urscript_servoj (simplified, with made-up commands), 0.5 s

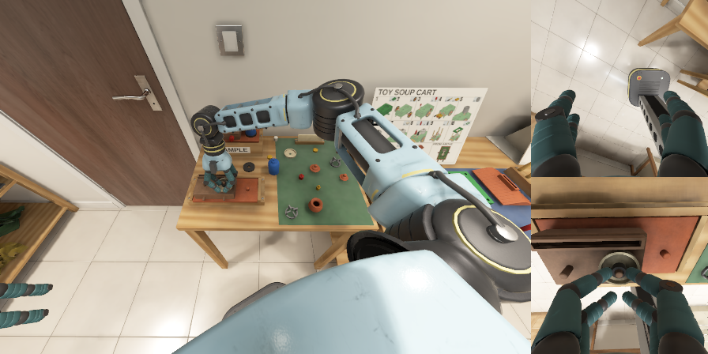R joints 92 22 -105 77 -71 79 -10, 483 -67 96, -22 10 -97, -48 -88 2, 16, tips 19 -17 131, 19 16 130, -19 11 129, -19 -11 129. L joints 143 98 -118 139 -75 111 -45, 292 331 258, 0 0 -100, 0 -100 0, 112, tips 19 66 131, 19 -66 131, -19 -66 131, -19 66 131. Torso joints 696. Base. Head -28 53. Camera 119 -34 587, 53 -29 -80, -47 -88 0
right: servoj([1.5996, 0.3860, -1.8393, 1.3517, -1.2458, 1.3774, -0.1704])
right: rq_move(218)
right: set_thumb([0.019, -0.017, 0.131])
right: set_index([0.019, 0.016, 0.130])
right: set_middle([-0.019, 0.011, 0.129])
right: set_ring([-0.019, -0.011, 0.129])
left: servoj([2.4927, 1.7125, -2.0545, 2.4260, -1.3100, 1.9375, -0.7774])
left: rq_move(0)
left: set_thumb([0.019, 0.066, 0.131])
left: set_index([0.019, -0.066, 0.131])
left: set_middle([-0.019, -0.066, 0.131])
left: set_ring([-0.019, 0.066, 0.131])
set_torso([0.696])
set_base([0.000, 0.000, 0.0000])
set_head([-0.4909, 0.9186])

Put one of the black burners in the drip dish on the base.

right: servoj([1.6119, 0.3941, -1.8333, 1.3584, -1.2394, 1.3904, -0.1703])
right: rq_move(207)
right: set_thumb([0.019, -0.019, 0.131])
right: set_index([0.019, 0.017, 0.131])
right: set_middle([-0.019, 0.014, 0.129])
right: set_ring([-0.019, -0.014, 0.129])
set_base([0.000, 0.000, 0.0001])
